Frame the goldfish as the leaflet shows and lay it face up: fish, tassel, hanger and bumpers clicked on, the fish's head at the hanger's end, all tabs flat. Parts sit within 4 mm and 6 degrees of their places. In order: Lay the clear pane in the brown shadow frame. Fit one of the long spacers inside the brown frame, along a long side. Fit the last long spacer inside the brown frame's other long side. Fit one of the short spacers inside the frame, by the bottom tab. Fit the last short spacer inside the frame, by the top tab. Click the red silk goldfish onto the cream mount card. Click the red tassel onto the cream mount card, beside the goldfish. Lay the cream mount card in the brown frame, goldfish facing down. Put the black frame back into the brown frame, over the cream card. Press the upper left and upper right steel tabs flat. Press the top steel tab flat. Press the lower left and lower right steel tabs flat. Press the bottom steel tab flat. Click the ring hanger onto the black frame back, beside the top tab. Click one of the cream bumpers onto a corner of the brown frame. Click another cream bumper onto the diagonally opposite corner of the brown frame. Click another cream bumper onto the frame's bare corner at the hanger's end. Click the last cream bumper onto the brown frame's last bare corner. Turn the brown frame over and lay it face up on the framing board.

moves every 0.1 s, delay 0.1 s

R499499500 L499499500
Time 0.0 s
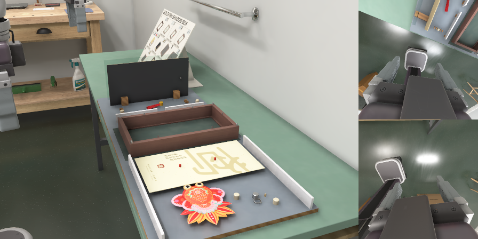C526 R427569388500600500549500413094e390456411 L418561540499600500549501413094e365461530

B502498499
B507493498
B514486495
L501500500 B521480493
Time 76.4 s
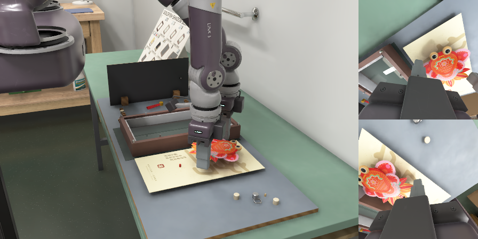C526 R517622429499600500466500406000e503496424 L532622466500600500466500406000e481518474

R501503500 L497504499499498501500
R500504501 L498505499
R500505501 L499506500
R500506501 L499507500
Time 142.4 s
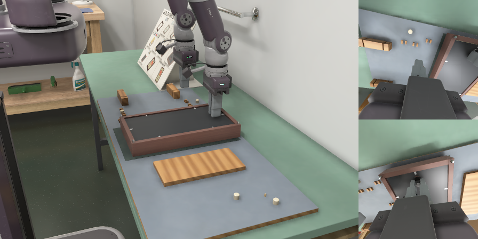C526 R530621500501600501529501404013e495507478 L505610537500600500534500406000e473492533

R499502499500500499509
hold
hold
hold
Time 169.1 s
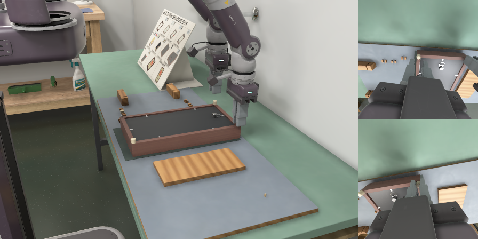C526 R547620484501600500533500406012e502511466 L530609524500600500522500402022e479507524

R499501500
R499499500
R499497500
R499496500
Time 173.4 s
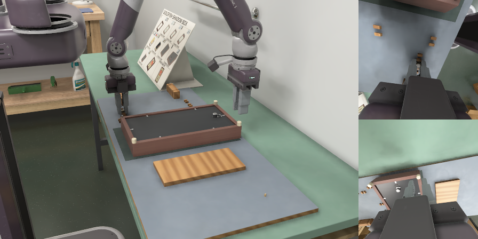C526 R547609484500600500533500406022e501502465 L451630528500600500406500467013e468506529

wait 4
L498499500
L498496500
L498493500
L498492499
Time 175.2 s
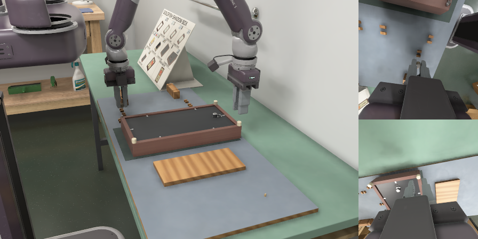C526 R547609484500600500533500406022e501502465 L451625528500600500406500467012e467500528

L504490479500468500500
L505489474500463500500
L505489474499462500500
L505488475499462500500
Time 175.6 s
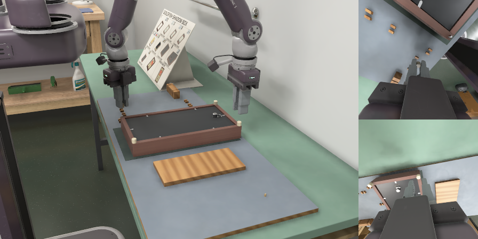C526 R547609483500600500533500406022e501502465 L453621519500600501429501430012e466496519

L505489475499462500500
L504489475499462500500
L504489475499462500500
R499499500 L505488475499462500500
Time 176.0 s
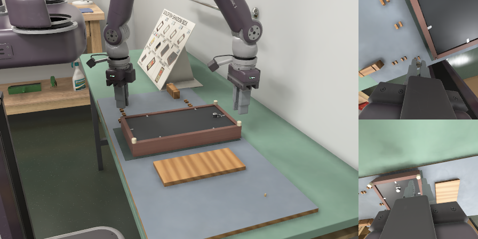C526 R547609484500600500533500406022e501502465 L455616509500600501478501403012e463491507

L505489476499463500500
L504491480499469500500
L503493485499477500500
L501496492499488500500
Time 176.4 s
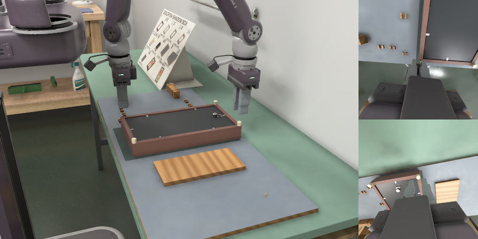C526 R547609483500600500533500406022e501502465 L457612500500600501527501404012e460486498

L500498497499496500500
hold
hold
L499499501500500500500
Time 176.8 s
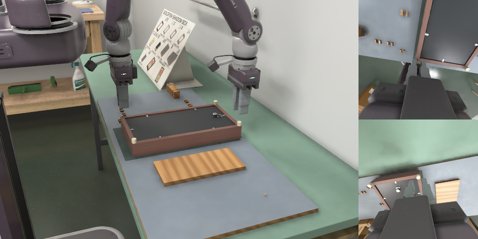C526 R547610484500600500533500406022e501502465 L458612498500600500533500406012e459485497

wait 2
L496509500500500499500
L494518499501500498500
L494515499
L497508500
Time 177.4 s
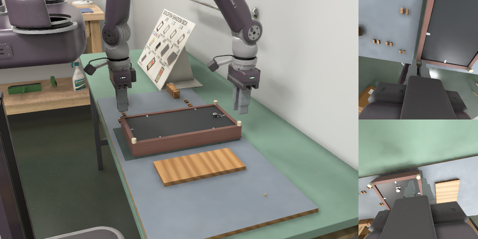C526 R547610484500600500533500406022e501502465 L456617498501600501533500406012e459491495

L499505500
L499506501
L499507501
L499507500
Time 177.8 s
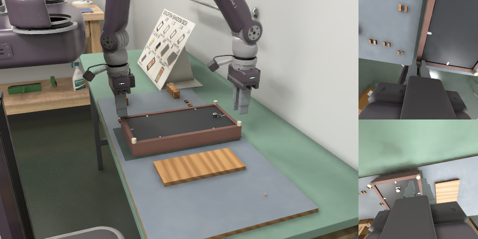C526 R547610483500600500533500406022e501502465 L456619498501600500533500406012e460493495

L499505500
hold
L499502501
L499499501
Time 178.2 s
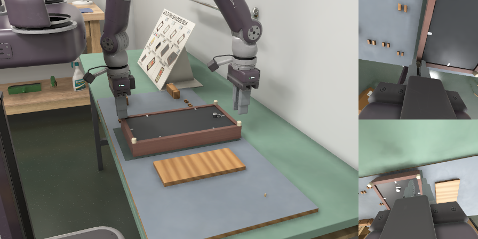C526 R546609484500600500533500406022e501502465 L456620498501600500533500406012e460494495

L499497501
L499496500
L499495500
L498495500
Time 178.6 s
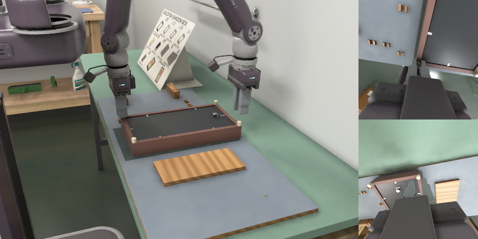C526 R547610484500600500533500406022e501502465 L456619498501600501533500406012e460493495

L498496500
hold
hold
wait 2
R494499478 L499501500
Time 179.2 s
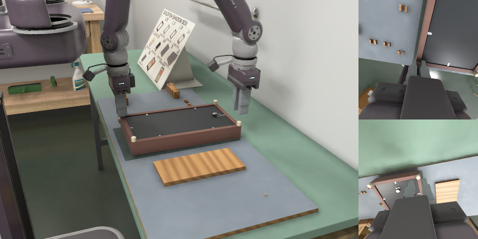C526 R547610483500600500533500406022e501502465 L456618498501600501533500406012e460492495

R489500456 L499504500
R488500447500500500500 L499504500
R488500447 L500503500500500500514
R488500447 L500502500500500500510
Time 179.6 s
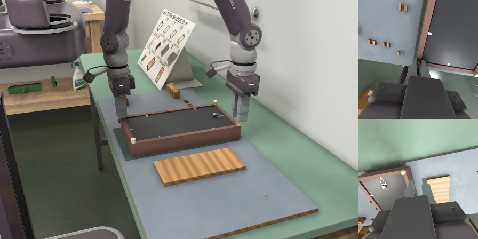C526 R543610469501600501533500406022e502497457 L456620498501600501533500406012e460494495

R488500449
R490499457
R492499468 L498497501
R495499483 L498488501
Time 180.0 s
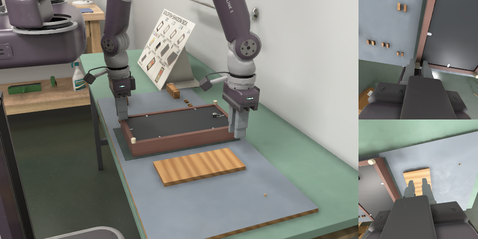C526 R538610446500600501533501406022e503492442 L456620498501600501533500406022e460494495

L501480498500500501504
Re499501501 L508484486504500511500e506485490
R499499500e498501501 L515494474509500521500e515501479
L519499467511500525500e515517477
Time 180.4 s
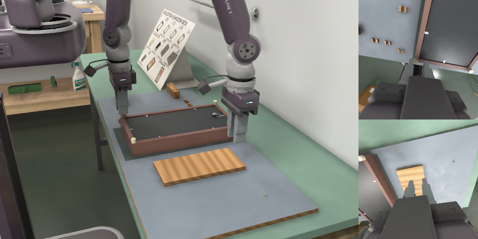C526 R537610443500600500533500406022e502492441 L458615496495600503533504406026e460488494

Re503499500 L521499466510500522500e507513489
L523498465e504522485
L526500464499500499500
L527501463495500493500
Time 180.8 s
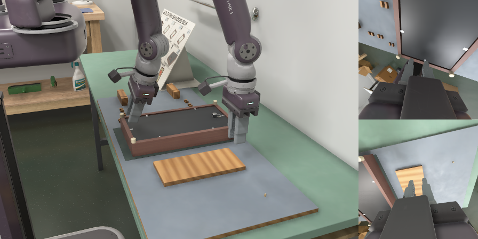C526 R538611443500600500533500406022e503492441 L467614481468593516529526408026e464496485

L527500464493500492500
L523500469493500492500
L518501476493499492500
L510501486493499493500
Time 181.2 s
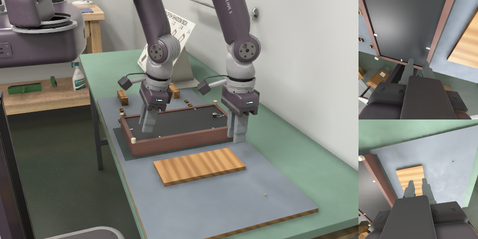C526 R538610443500600500533500406022e503492441 L479615465478597508531515406026e463499480

L504500495494500493500
L502499500494500492500
L501499500494500492500
L500499500497499495500
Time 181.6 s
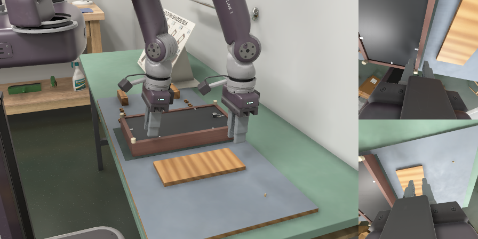C526 R538610443500600500533500406022e503492441 L482615463487599500533504406026e462497481

hold
L499499501500500499500
L499499501
hold
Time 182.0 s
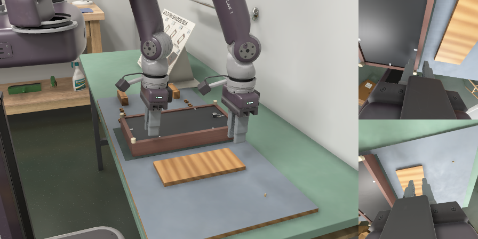C526 R538610443500600500533500406022e503492441 L482615462492600497533500406026e462496481

hold
L499507501
L499515501
L499515501
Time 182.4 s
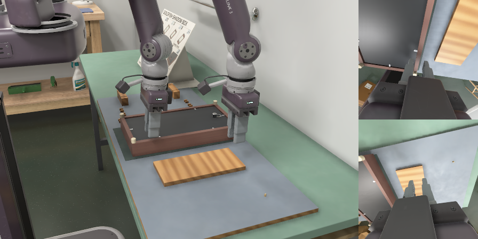C526 R538610443500600500533500406022e503492441 L482617463492600498533500406026e462497481

L500510501499501500500
L499507501
R497498503501500501540 L499504500500500500474
R490494512506500503540
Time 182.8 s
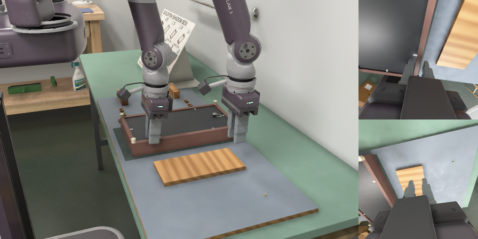C526 R537610443500600501533501406031e503492441 L482621463491600497533500405017e463502481

R483490521512500504539
R479488526515500505500
R478488527516500506500 L498502501499500500500
R479487528517500506500 L498498501497500499500
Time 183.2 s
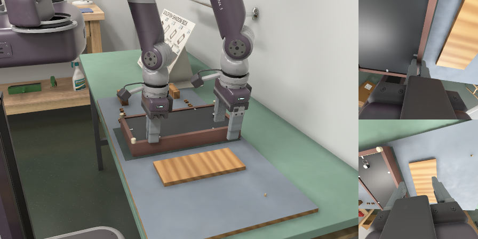C526 R531607452494598517532518407070e502489441 L482621463492600497533500406012e463502481

R479487528517500506500 L497494502495500498500
R478486528517500506500 L497486504491500497500
R477486528517500506500 L497479507488500496500
R478486528517501506500 L497475510486500495500
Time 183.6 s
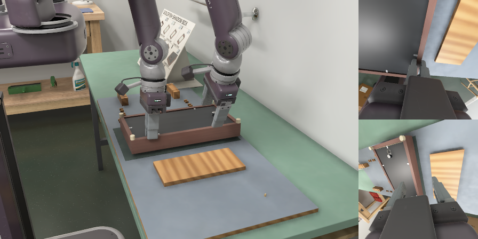C526 R523601464486591540530542414070e499487440 L482618463495599487532489406012e463498484

R478486528517500506500 L496474512485500495500
R478485527517500506500 L495474514484500495500
R479486526516500506500 L495475515484500495500
R483488522514500505500 L494477515484500495500
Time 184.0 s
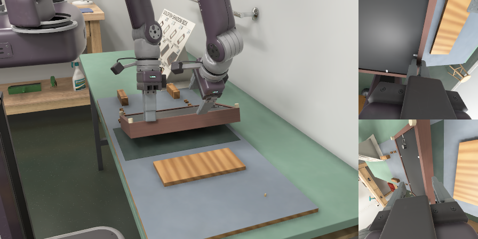C526 R513595477478575562524566429070e498488439 L480607469504592462530462412012e452490503

R486490516510500503500 L494478516484500495500
R492494509506500502500 L494479518484499495500e486495530
Re500503500 L493480518485499495500e494494527
L494484517486499496500e499496523
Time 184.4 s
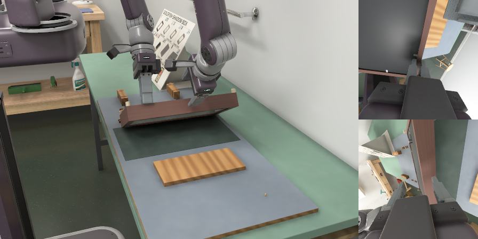C526 R510593481476568569522573435070e497489440 L478599475510582443526443422012e446489513

L495488515489499497500
L496493509494499498500
hold
hold
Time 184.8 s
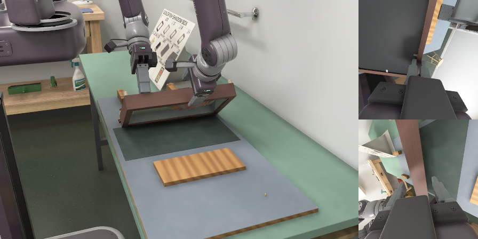C526 R510593481476568569522573436070e497490440 L476595480514573433524432431012e444488521

hold
hold
R496506506500500500494
R494513512500500499486
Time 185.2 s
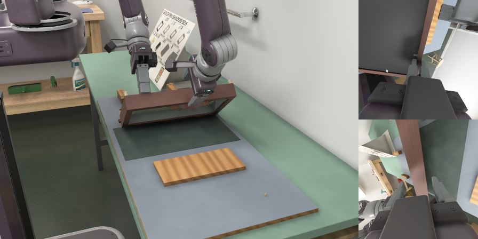C526 R510593482476568569522573436070e497490440 L476595480514573433524432431012e444488521

R493515515
R494512514500500500494
R495508510
R497504505500501500460
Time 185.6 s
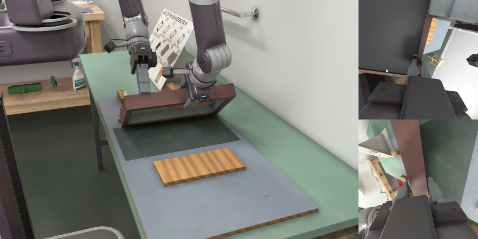C526 R507599488476568569522573436050e498495444 L476595480514573433524432431012e444488521

R498502502500501500460
R499500501500500500490
R499500501500500500490 L499498500499500500500
R498500501499500500490 L499498500499500500515
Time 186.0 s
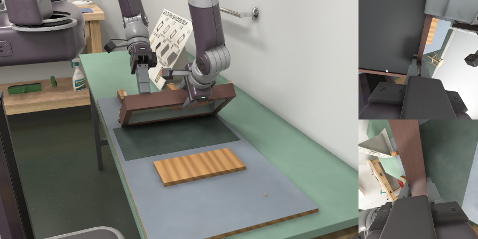C526 R507600488476568569522574436041e498496445 L476595480514573433524432431012e444488521

hold
hold
hold
L499499501
L498497503
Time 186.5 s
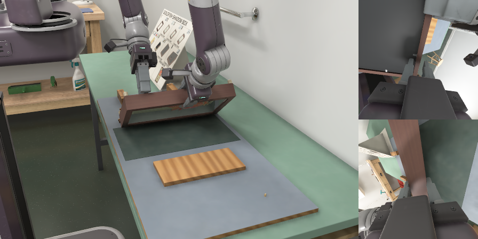C526 R507600488476568569522574436041e498496445 L476595480514573433524432431027e444488521

R498499501498500499500 L497492508500500500506
R497492500493501497500 L495480518
R497484497487500495500 L492468527
R497476495479499493500 L489463532
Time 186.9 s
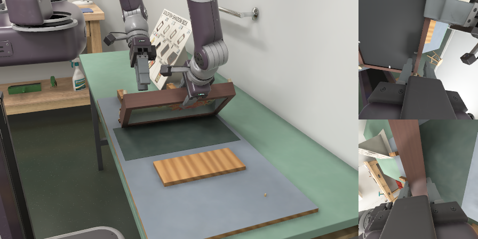C526 R507597488479575562524566428041e495489447 L475587487514573433524432431033e441481526

R498473494475499491500 L488463532
R498473493472500490500 L488462531
R499476493473501490500 L489465528
R501482495477505492500 L493478517
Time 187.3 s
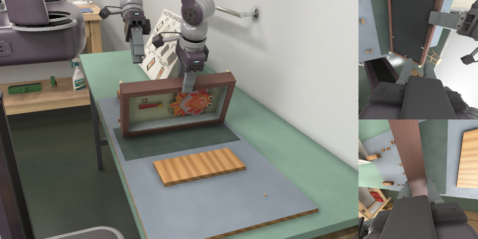C526 R505588484491597523530525408042e485468459 L470571500515573433524431431033e432467533

R501488497482510494500 L497492505
R500493499487516496500
R499495499491521498500
R498496499496516500500
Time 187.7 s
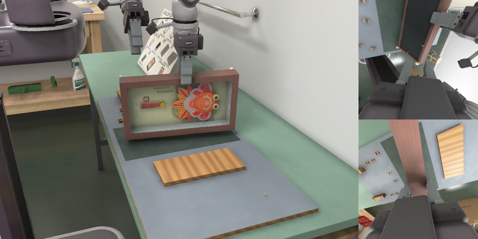C526 R506585483500600502512502401041e483463467 L470570502514573433524432431033e432466533

R498496499499507500500
hold
hold
R498498500500515500500
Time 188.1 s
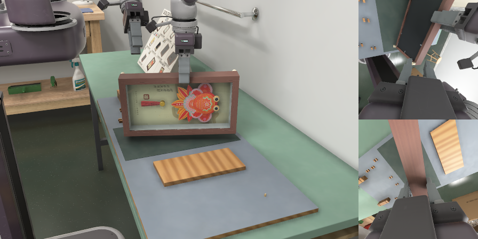C526 R505585483500600500502500400041e482463468 L469569502514573433524432431033e432466533

R496498500500532500500
R495497499500538500500
R495497499500539500500
R496497499500540500500
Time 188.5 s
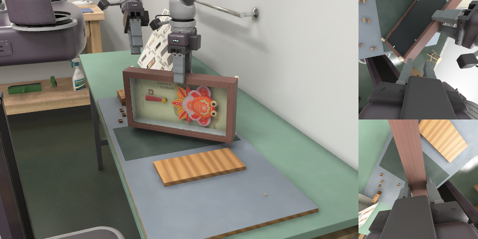C526 R504585482501600500449500414041e481463469 L469569502514573433524432431033e432466533

R496497499500540501500
R496496499501539501500
R496496499501538500500 L499502498
R495497499500538500500 L499514487e513509496
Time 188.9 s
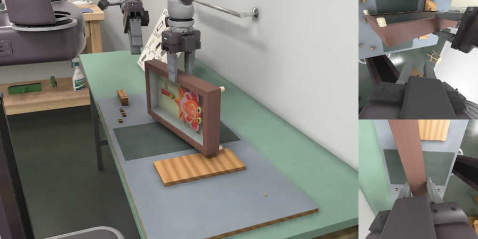C526 R503584482500600500409500459041e481462468 L469570501514573433524432431033e432466533

R495497499500539501500 L499526475e524516491
R495497499500540503500 L500531471e524521487
R495497499500539506500 L500530472
R494496500502537509500 L500525476
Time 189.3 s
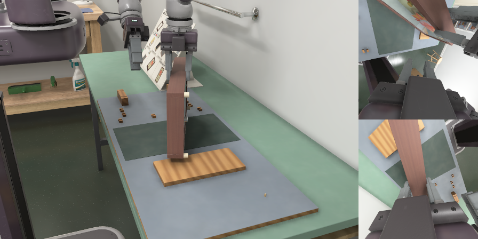C526 R501584482495600501402495519041e481462468 L470582490513573433524432431033e441475528

R494496501504537510500 L500519480
R493498501506535512500 L499511488
R493501502509532513500
R494503502512530513500 L500500500
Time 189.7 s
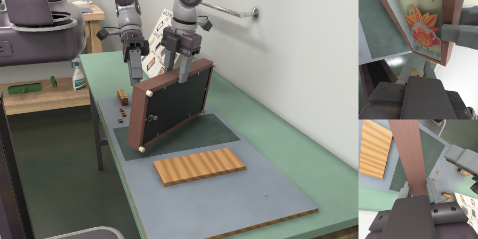C526 R498584483481596518429474565041e486464462 L470588485514573433524432431033e443480525

R495505503513528512500
R494509503515524512500
R495512503517520511500
R495514503518515509500
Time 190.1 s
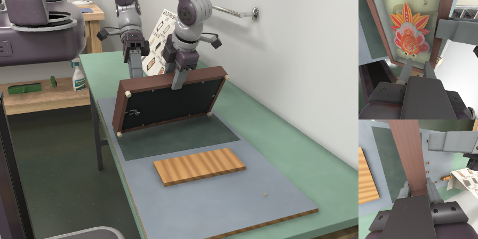C526 R497588485477584548463446576041e492473452 L470588485514573433524432431033e443480525

R495516502517510508500
R495516502514505506500
R496514501511501504500
R497510500505500503500
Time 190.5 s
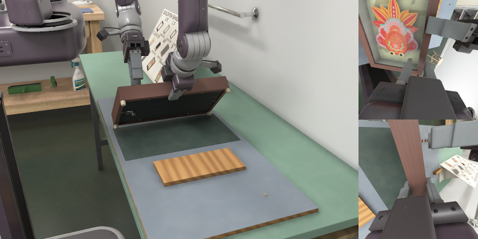C526 R496595486476569568475428564041e499487445 L471588485514573433524432431033e443480525

R497507500
R498503500499500502500
R498501500
hold
